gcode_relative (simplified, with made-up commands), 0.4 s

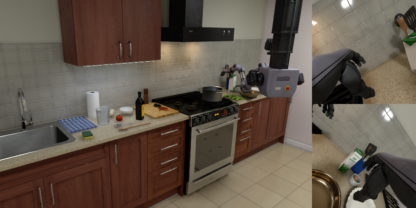R 762 -125 1152, 39 7 -92, 79 49 37, 76, tips 15 1 124, 25 93 125, 5 92 125, -15 93 122, -37 91 108. L 745 211 1156, 39 7 -92, -78 -50 -37, 79, tips 15 0 124, 25 -94 125, 5 -94 125, -15 -94 122, -38 -92 108. Base. Camera -2141 1293 1660, 96 -7 -28, -8 -100 0

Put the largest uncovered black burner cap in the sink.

T1 G91 G1 X0.0 Y0.0 Z-0.3 A0.0 B0.2 C0.0 S76.4
T2 G91 G1 X0.0 Y0.0 Z0.0 A0.0 B0.0 C0.0 S78.9
M100 (base) -81.4 84.3 12.3
